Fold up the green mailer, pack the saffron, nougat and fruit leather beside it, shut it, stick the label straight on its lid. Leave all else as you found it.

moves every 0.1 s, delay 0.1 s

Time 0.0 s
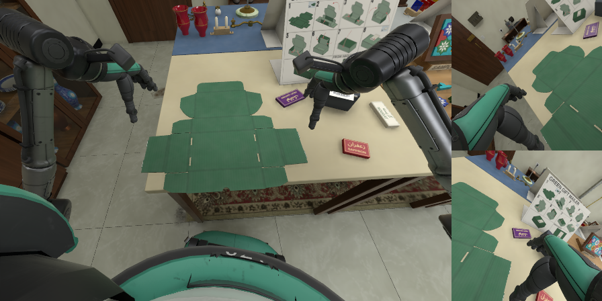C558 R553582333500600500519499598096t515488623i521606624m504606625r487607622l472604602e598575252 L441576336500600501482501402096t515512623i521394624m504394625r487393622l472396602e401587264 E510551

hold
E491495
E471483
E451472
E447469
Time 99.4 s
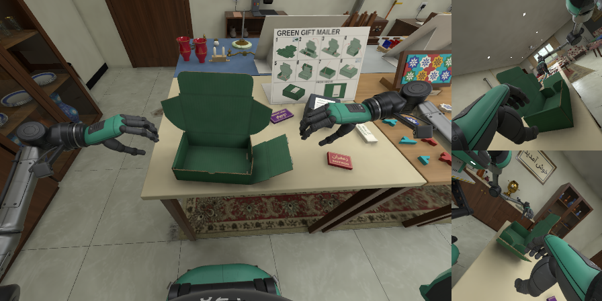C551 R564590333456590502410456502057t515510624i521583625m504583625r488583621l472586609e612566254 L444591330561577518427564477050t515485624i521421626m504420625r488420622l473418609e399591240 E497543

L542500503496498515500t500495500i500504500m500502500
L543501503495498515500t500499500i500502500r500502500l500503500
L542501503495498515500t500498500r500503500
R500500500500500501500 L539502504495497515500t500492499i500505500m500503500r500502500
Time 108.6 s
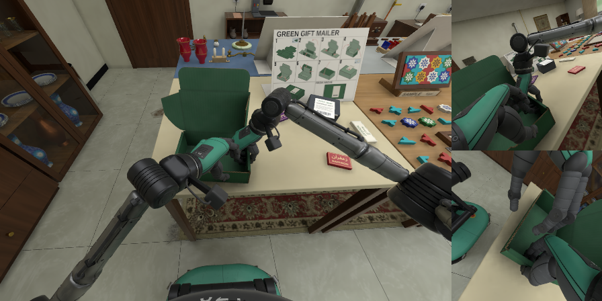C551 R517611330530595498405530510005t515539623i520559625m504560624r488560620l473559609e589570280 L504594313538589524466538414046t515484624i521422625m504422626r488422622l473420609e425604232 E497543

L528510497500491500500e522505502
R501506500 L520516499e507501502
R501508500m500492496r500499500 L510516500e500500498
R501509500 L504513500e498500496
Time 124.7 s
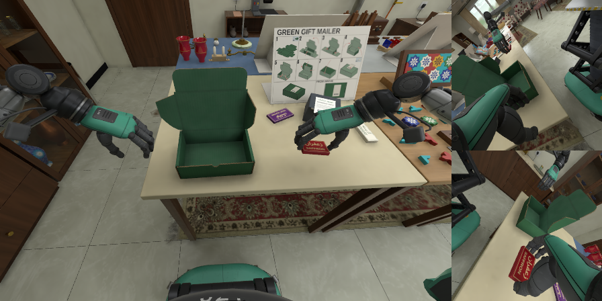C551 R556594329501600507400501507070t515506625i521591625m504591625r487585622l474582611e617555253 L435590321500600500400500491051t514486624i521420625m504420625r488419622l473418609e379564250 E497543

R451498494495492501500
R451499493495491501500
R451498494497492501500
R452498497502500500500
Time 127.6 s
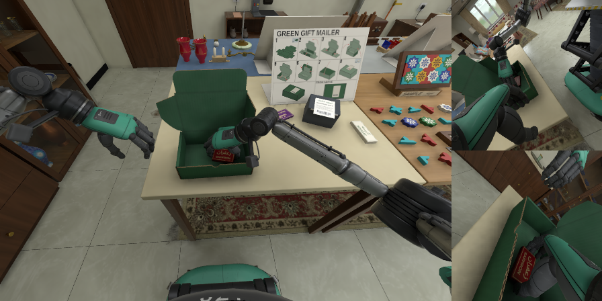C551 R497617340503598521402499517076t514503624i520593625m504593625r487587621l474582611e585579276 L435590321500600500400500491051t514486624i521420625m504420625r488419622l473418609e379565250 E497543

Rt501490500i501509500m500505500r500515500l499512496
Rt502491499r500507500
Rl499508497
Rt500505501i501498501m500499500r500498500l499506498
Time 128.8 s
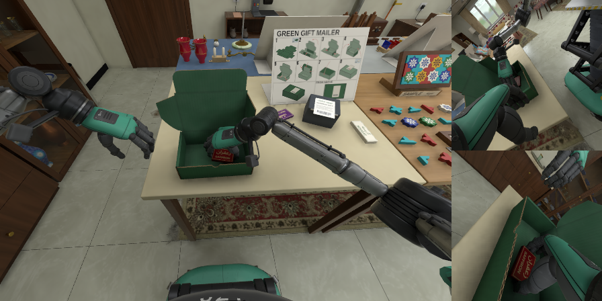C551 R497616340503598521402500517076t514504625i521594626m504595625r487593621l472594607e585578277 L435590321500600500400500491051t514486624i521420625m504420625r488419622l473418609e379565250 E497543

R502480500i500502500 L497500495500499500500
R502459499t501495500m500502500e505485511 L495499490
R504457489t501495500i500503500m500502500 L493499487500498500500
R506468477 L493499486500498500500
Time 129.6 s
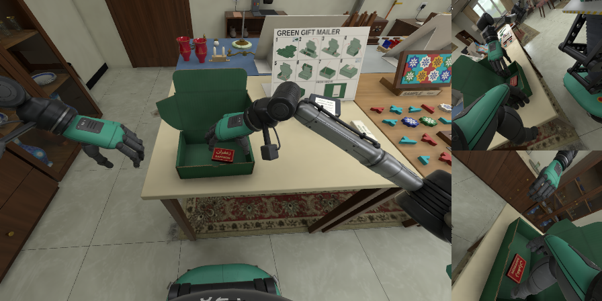C551 R504594328503598519401500515088t515496625i521599626m504598625r487599621l473597606e595570275 L430589312500600500401500486051t514486624i521420625m504420625r488419622l473418609e373557238 E497543

R551497499490491500500 L493499487500497499500
R553497500490491500500 L494499487
R552497501490490500500 L493500487499498500500e494478485
R551497501490492500500 L493500487499498500500e496485484
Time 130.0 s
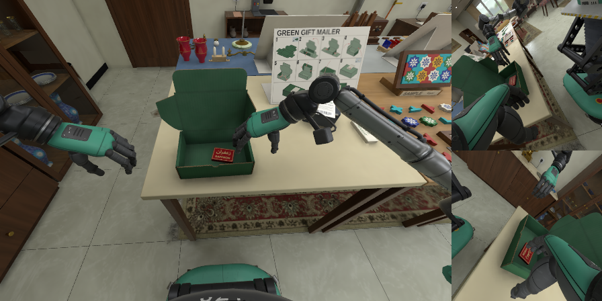C551 R528592327500600504400500499088t515496625i521599626m504598625r487599621l473597606e605565268 L427589306500600500402500482051t514486624i521420625m504420625r488419622l473418609e369547230 E497543

R549494504493499500500 L495499487e500501486
R547491507497507500500 L494499487500498500500e503515483
R545489509499511500500 L493499487e506522484
R541489508500511500500 L493499487500498501500
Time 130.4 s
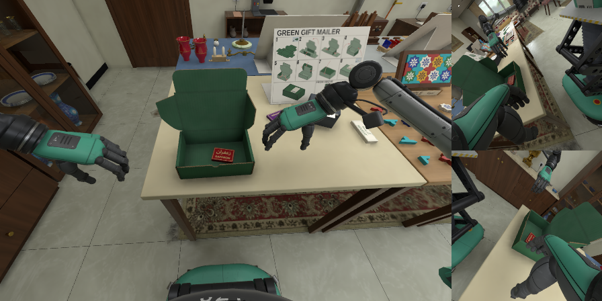C551 R548589329500600500400500509088t515496625i521599626m504598625r487599621l473597606e613558261 L424589301501600501402501480051t514486624i521420625m504420625r488419622l473418609e370552223 E497543

R525493505500507500500 L495499492
R509499502
R501500501 L500500501499500500500
R500500501500500499500 L500500501
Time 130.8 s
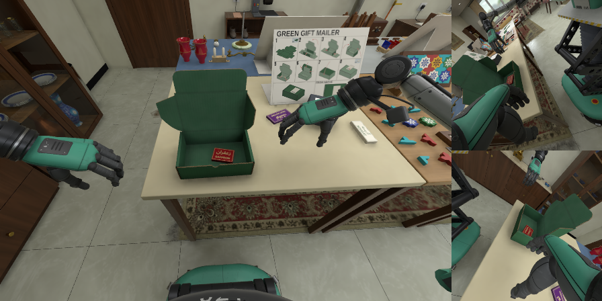C551 R552588330500600500401500513088t515496625i521599626m504598625r487599621l473597606e615556258 L424589299500600500402500479051t514486624i521420625m504420625r488419622l473418609e371556221 E497543

hold
hold
hold
hold
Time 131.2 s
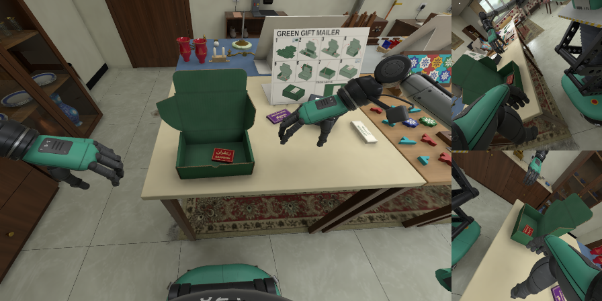C551 R552588330500600500401500514088t515496625i521599626m504598625r487599621l473597606e615556258 L424589300500600500402500479051t514486624i521420625m504420625r488419622l473418609e371556221 E497543

B502498500
B508493500
B517485500
B526478500
B532473500
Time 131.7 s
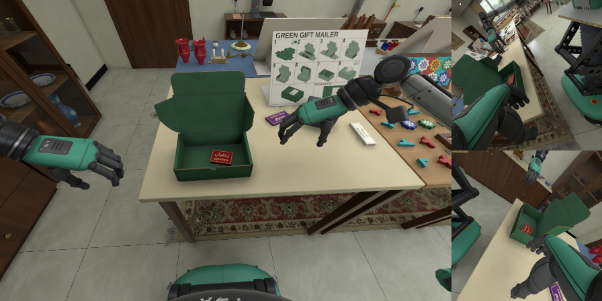C551 R553587330501600500401500513088t515496625i521599626m504598625r487599621l473597606e616556259 L424589300500600500402500479051t514486624i521420625m504420625r488419622l473418609e372556222 E497543

B535470500
B536469500
B534471500
B530475500
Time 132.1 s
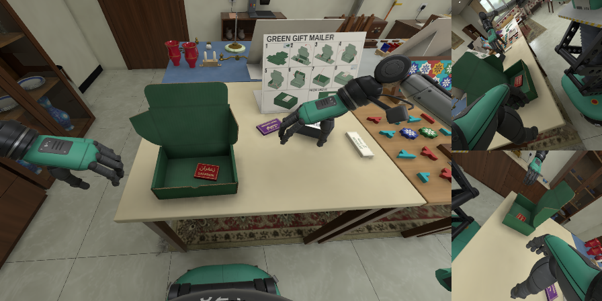C551 R552588330500600500401500514088t515496625i521599626m504598625r487599621l473597606e615556258 L423589299500600500402500479051t514486624i521420625m504420625r488419622l473418609e371556221 E497543

B524480500
B515487500
hold
hold
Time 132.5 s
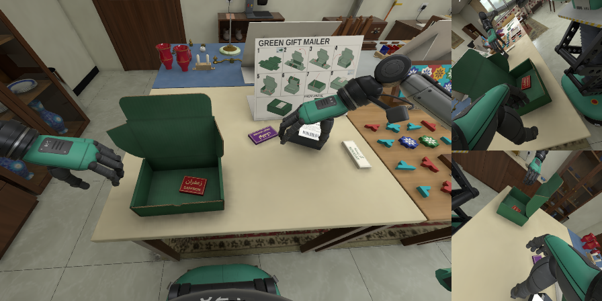C551 R552588330500600499401500514088t515496625i521599626m504598625r487599621l473597606e614556257 L423589299500600500402500479051t514486624i521420625m504420625r488419622l473418609e370555220 E497543

hold
hold
hold
hold
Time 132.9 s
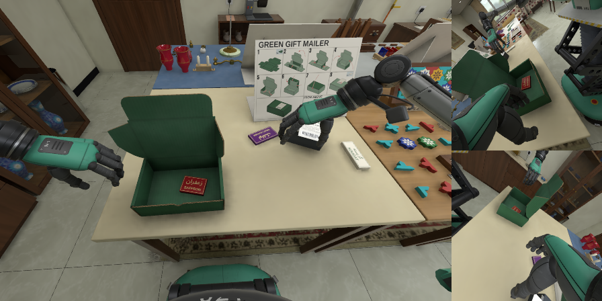C551 R552588330500600500401500514088t515496625i521599626m504598625r487599621l473597606e615556258 L424589300500600500402500479051t514486624i521420625m504420625r488419622l473418609e372556221 E497543

hold
hold
R520502503502499500500t500501500i500498500m500498500r500498500l499500500
R540505508504497500500t500502500i500499500m500499500r500496500l500498501
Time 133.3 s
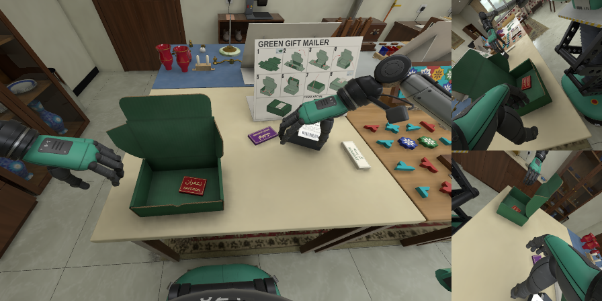C551 R553588330500600500401500513088t515496625i521599626m504598625r487599621l473597606e616555257 L424589300500600500402500479051t514486624i521420625m504420625r488419622l473418609e371556221 E497543

R549506509505496500500t500508501i500496501m500497500r500496500
R549506509505496500500t500502499i500497499m500495500r500496500l500498501
R548506509504497499500t500501499i500497499r500497500
R548506509504497499500t499501499i500498499m500495500r500496500l500497501
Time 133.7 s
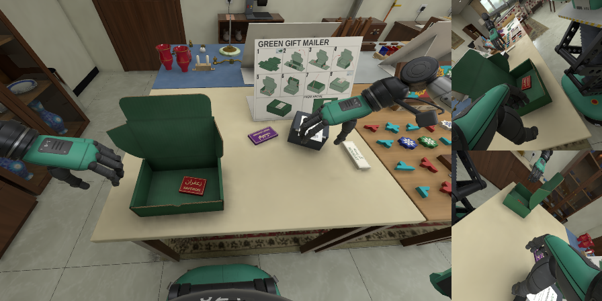C551 R576591334500600508400499507078t516500625i521593625m504593625r487593621l472594607e618552252 L423589300500600500402500479051t514486624i521420625m504420625r488419622l473418609e371556221 E497543

R548505508505496499500t499501500i500499500m500499500
R548505508505496499500t500506501i500496501m500498500r500496500l500497501
R548506509505497499500t500502500i500497500m500498500
R548506509505497499500t500503500i500495500m500495500r500496500l500496501
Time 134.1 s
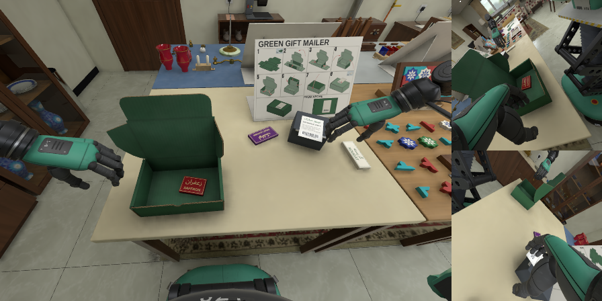C551 R597593338500599515400499502071t515504625i521590626m504590625r487589621l473591609e619551252 L424589300500600500402500479051t514486624i521420625m504420625r488419622l473418609e371556221 E497543

R548506509504496499500t500502500i500496500
R544505509504496499500t500503500i500496500m500497500
R527504506t500501500i500499500m500499500
Rt500506500i500496500m500498500
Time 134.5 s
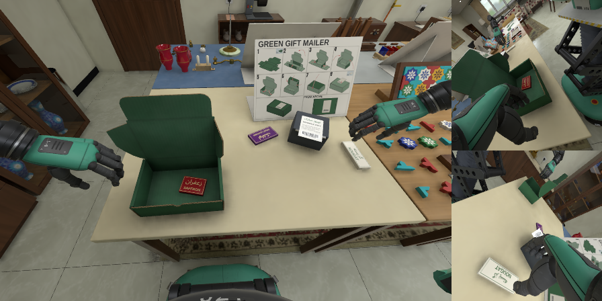C551 R614595341499598521400499497064t515507625i521586625m504586625r487586621l473587609e616553257 L423589299500600500402500479051t514486624i521420625m504420625r488419622l473418609e371556221 E497543

Rt500499500i500499500m499500500
Rt500505500i500496500m500498500
Rt500499500i500502500m500501500
Ri500502500
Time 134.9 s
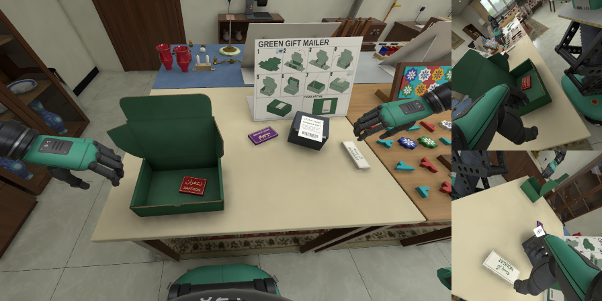C551 R615595341500598521400500497059t515510625i521583625m504584625r487586621l473587609e616553257 L424589300500600500402500479051t514486624i521420625m504420625r488419622l473418609e371556221 E497543

R500511498m500501500e502499497
R499530495500499500500
R499542495500498500500
R500544497
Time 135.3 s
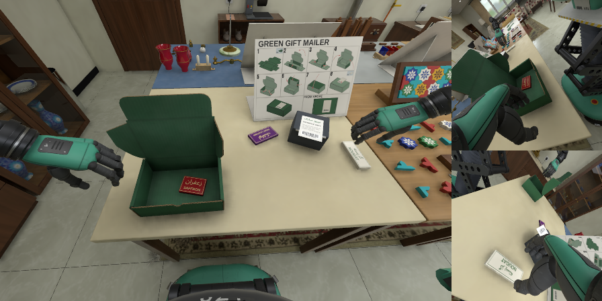C551 R614604340500598520400500496062t515508625i521585625m504585625r487586621l473587609e616555256 L424589299500600500402500479051t514486624i521420625m504420625r488419622l473418609e371556221 E497543

R500536499
R500523500
R500511500
R500504499
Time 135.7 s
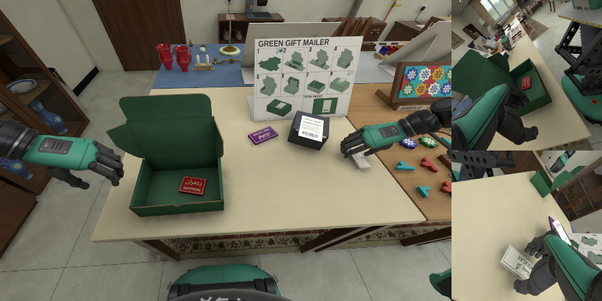C551 R614617340499598521400500495062t515508625i521585625m504585625r487586621l473587609e614559257 L424589299500600500402500479051t514486624i521420625m504420625r488419622l473418609e371556221 E497543

hold
R500502500500500500500i501500500
Rt500504500i501495500m500495500r500495500l500495500
Rt500509500
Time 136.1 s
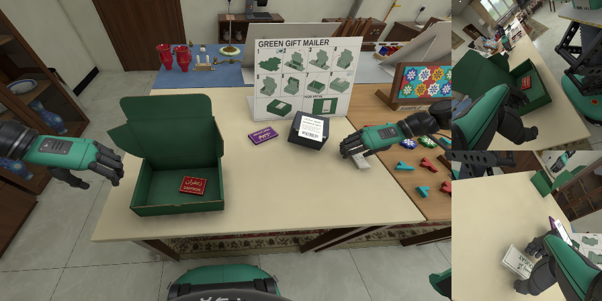C551 R614617340498598521400499495061t515509625i521585625m504584625r487585621l473586609e614559257 L424589299500600500402500479051t514486624i521420625m504420625r488419622l473418609e371556221 E497543

Rm500495500r500495500l500496500
Rt500503499i500495500m500495500r500495500l500496500
Rt500503499i500495500m500495500r500495500l500496500
hold
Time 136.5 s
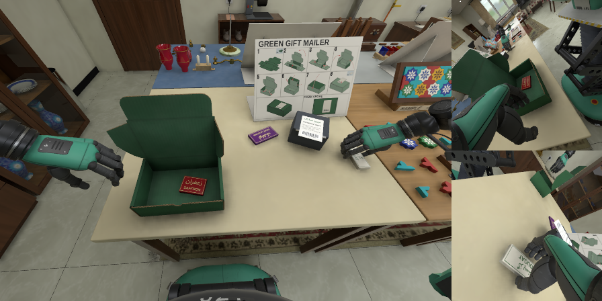C551 R614617340498598521400499495050t515515624i521583625m504578625r487579621l473580609e614559257 L424589299500600500402500479051t514486624i521420625m504420625r488419622l473418609e371556221 E497543

Rt500502500
Ri500495500
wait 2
Rt500504500i501498500m500499500
Rt501511499i500494500m500497500
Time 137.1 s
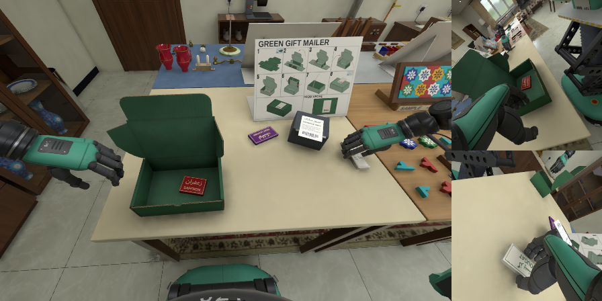C551 R614617340498598521400499495046t515518624i520582625m504575625r488576621l473578609e614559257 L424589299500600500402500479051t514486624i521420625m504420625r488419622l473418609e371556221 E497543

Rt501517497i500491499m500496499
Rt501511498m500495499r500496500l500496500
Rt500510498m500492498
Rt500510498m500491498
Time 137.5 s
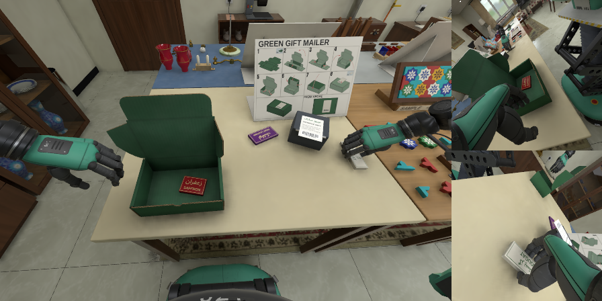C551 R614617340498598521400499495038t516524624i520578625m504576625r487574622l473575609e614559257 L424589299500600500402500479051t514486624i521420625m504420625r488419622l473418609e371556221 E497543

Rt500513497i500492499m501489497l500497500
Rr500498500
Rt499514497m501489498
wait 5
R501481500
R501459500
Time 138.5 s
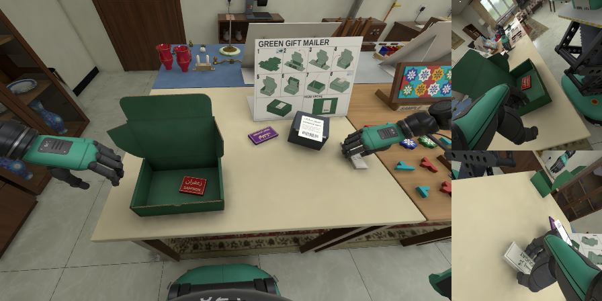C551 R614614340499598521400500495037t516523624i520576625m504575626r487572622l473573609e615558257 L424589299500600500402500479051t514486624i521420625m504420625r488419622l473418609e371556221 E497543

R500446500i501495500m500490497r500498500
R496450498t499513497i501496500m500491497
R480468492499500500500t499515496i500495500m500490497r500498500e510483487
R462487484498500500500e512485479
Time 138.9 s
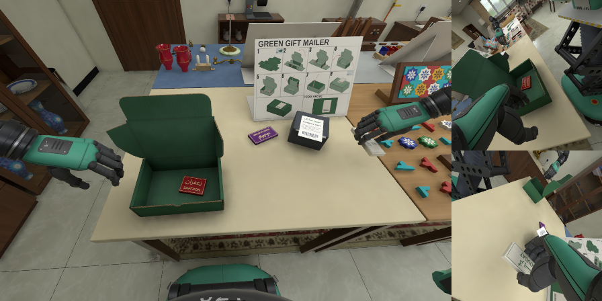C551 R609595338500598520400501496037t516523624i521576625m504575626r487571622l473573609e618551253 L424589299500600500402500479051t514486624i521420625m504420625r488419622l473418609e371556221 E497543

R453498479497500500500r500498500e511486477
R451499478497499501500e509484481
R451499479497499501500
R451499479497500501500
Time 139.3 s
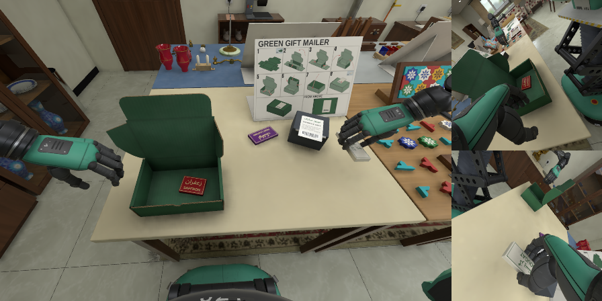C551 R588594329500599516400501495037t516523624i521576625m504575626r487570622l473573609e622545245 L424589299500600500402500479051t514486624i521420625m504420625r488419622l473418609e371555221 E497543

R451499479497500501500
R451498479497500501500
R451498480497500501500
R451498480497499501500
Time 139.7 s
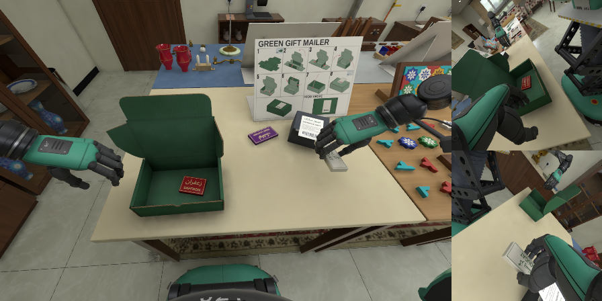C551 R569594321500599512400501495037t516523624i521576625m504575626r487570622l473573609e623542243 L424589299500600500402500479051t514486624i521420625m504420625r488419622l473418609e371555221 E497543

R451499480497499501500
R452499479497500500500t498515496
R452498479497500500500
R452498479497499501500
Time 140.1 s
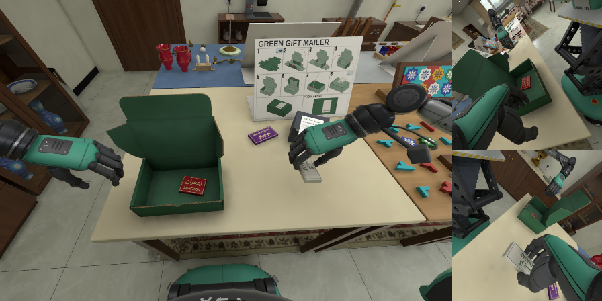C551 R546594311500600507400501494037t515523624i521576625m504575626r487570622l473573609e621549246 L424589299500600500402500479051t514486624i521420625m504420625r488419622l473418609e371556221 E497543

R452498480498499501500
R452498480498500500500
R451498479497500500500
R451498479497499501500
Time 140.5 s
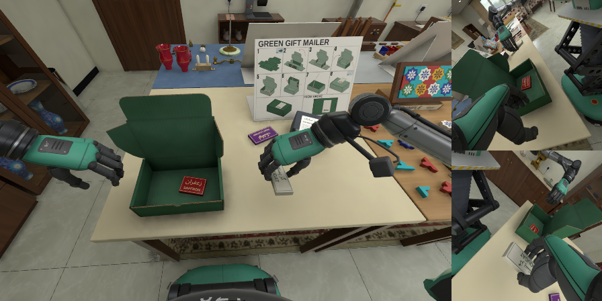C551 R525593303500600503400501493037t515523624i521576625m504575626r487570622l473573609e615560255 L424589299500600500402500479051t514486624i521420625m504420625r488419622l473418609e371555221 E497543

R452498479497499501500e476522526
R453498480
R454499488502500500500
R455499495505500501500
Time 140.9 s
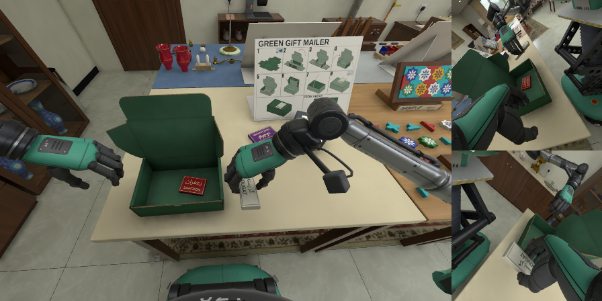C551 R505593296501600503400501493037t515523624i521576625m504575626r487570622l473573609e603570267 L424589299500600500402500479051t514486624i521420625m504420625r488419622l473418609e371555221 E497543

R456499499506501501500
R457500500507501501500
R457500500508500501500
R457500500508500501500
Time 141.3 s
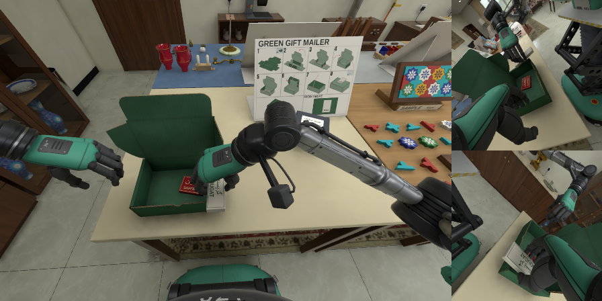C551 R488593297500599512400501494037t515523624i521576625m504575626r487570622l473573609e587576277 L424589299500600500402500479051t514486624i521420625m504420625r488419622l473418609e371555221 E497543

R457499500507501502500
R457500501507501502500
R459505507
R460510513
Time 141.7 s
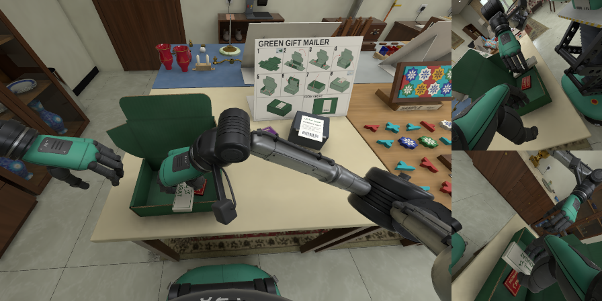C551 R470594299499598520400500495037t515523624i521576625m504575626r487570622l473573609e571578284 L424589299500600500402500479051t514486624i521420625m504420625r488419622l473418609e371555221 E497543

R461513517
R464515517
R478522514
R493529511
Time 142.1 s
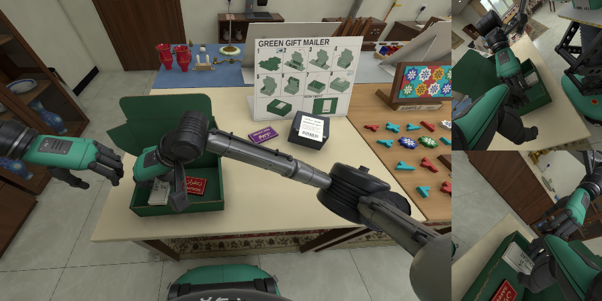C551 R455601305499598520400500495037t515523624i521576625m504575626r487570622l473573609e558579286 L424589299500600500402500479051t514486624i521420625m504420625r488419622l473418609e372555221 E497543

R500534510
R501533509
R501526506
R501518502
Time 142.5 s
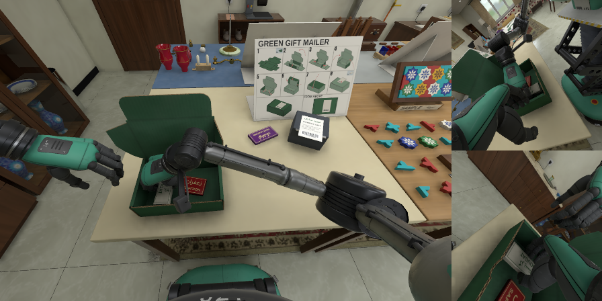C551 R455614308499598520400500495037t515523624i521576625m504575626r487570622l473573609e559582283 L424589299500600500402500479051t514486624i521420625m504420625r488419622l473418609e371556221 E497543

R500509500501500500500
hold
R501502500
hold
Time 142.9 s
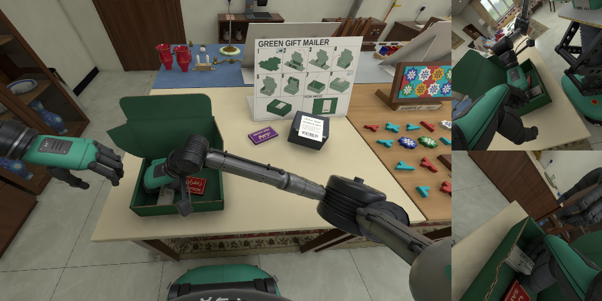C551 R455616309498598522400500494037t515523624i521576625m504575626r487570621l473573609e560583282 L424589299500600500402500479051t514486624i521420625m504420625r488419622l473418609e371556221 E497543

Rt499513497i500496499m501492497
Rt499510498i500497499
Rt499507499i500499500m500494498
Rt500503500m500498500r501500500
Rt500500499i500501500m500501500r500501500l500501500
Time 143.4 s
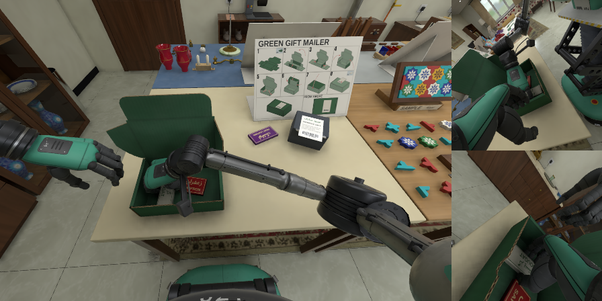C551 R455616309498598522400499495039t515521624i521576625m504575626r487570621l473573609e560583282 L424589299500600500402500479051t514486624i521420625m504420625r488419622l473418609e371556221 E497543

Rt500499500i500501500m500502500r500502500l500502500
Ri500502500m500502500r500503500l500503500
Rt500498500i500503500m500502500r500504501l500503500
Rt500496500i500504500m500503500r500506501l500504500
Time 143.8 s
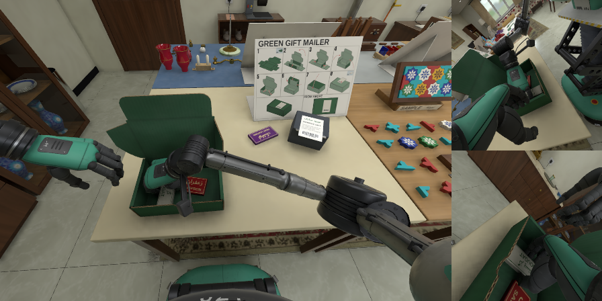C551 R455616309498598521400500495042t515520624i521578625m504577626r487572621l473575609e560583282 L424589299500600500402500479051t514486624i521420625m504420625r488419622l473418609e371556221 E497543

hold
Ri500504500m500502500r500502500
Rt500499500
Ri500504500
hold
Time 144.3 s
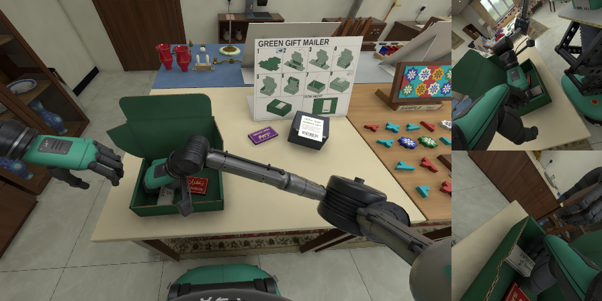C551 R455616309499598521400500495048t515517624i520581625m504580626r487576622l473578609e560583282 L424589299500600500402500479051t514486624i521420625m504420625r488419622l473418609e371556221 E497543

hold
Ri500502501
Rm499501500
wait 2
R500479501i501502500m500501500
R501458499
R511457490t500498500i500498500m501500500r500503500l500503500
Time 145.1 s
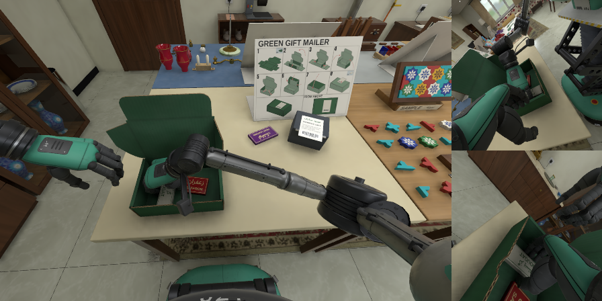C551 R455608309499598521400500495050t515517624i521583626m503581626r487576622l473578609e559581284 L424589299500600500402500479051t514486624i521420625m504420625r488419622l473418609e371556221 E497543

R523468479i500496499m501499499
R529473474
R531476475499500499500t500496500i500501500m500502500r500504500l500504500
R538485485496500499500t500496500i500503500r500504500
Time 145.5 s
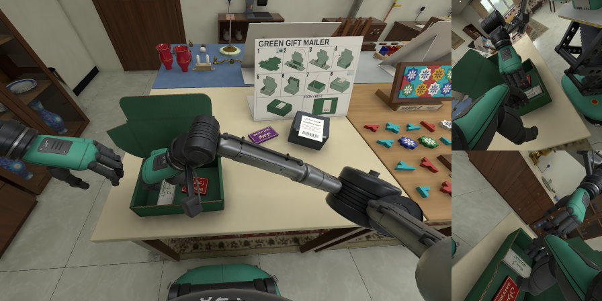C551 R464596300498598521400500495049t515515624i521579625m504580625r487579622l473581609e568579284 L424589299500600500402500479051t514486624i521420625m504420625r488419622l473418609e371556221 E497543

R545494495494499499500
R549498500493499499500t500495500i500505500m500505500r500505500l500502500
R550499501492500499500t500498500i500502500m500502499r500502500
R551499501492500499500t500493500i500506500m500506500r500506500l500506499
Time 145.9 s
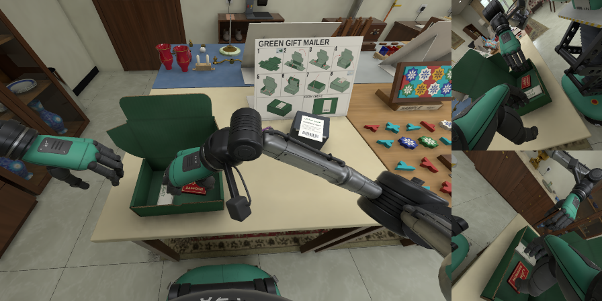C551 R484593297499599514400500494059t515510624i521584625m504584625r487585622l473586609e586577277 L424589299500600500402500479051t514486624i521420625m504420625r488419622l473418609e371556221 E497543

R550499501492499499500t500498500i500502500m500501500r500502500l500503500
R550499501493499499500t500493500i500506500m500506500r500506500l500506499
R548499504493501499500t500494500i500506500m500506500r500506500l500505498
R535500517496508498500
